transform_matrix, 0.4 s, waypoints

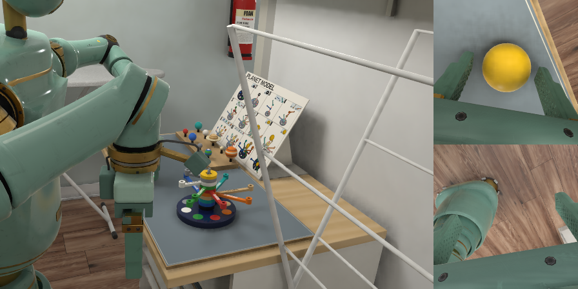R 338 -367 245, 0 0 -100, 0 -100 0, 110. L 341 295 39, -1 0 -100, -89 45 0, 73. Base. Camera 353 -890 601, 16 92 -36, 99 -15 7
right matrix: 1.000 0.000 0.002 0.338 0.000 -1.000 0.001 -0.367 0.002 -0.001 -1.000 0.245; gripper: 0.110
left matrix: -0.455 -0.891 -0.006 0.341 -0.891 0.455 -0.003 0.295 0.005 0.004 -1.000 0.039; gripper: 0.073
base: 0.000 0.000 0.000

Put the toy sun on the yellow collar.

left matrix: -0.455 -0.891 -0.003 0.341 -0.891 0.455 -0.004 0.295 0.005 0.001 -1.000 0.029
